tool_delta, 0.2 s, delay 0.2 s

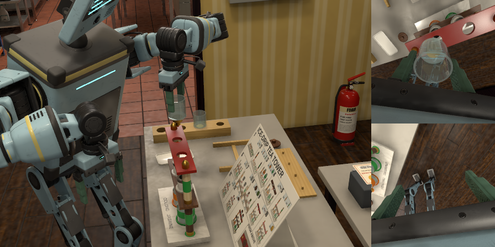R -262 739 1015, 0 100 0, -68 0 -74, 110. L -66 652 1320, 0 100 1, -44 1 -90, 58. Base. Camera 1055, -3 48 88, 100 6 0

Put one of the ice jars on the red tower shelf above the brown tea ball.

R500499499 L502510519499500501494 B500500500
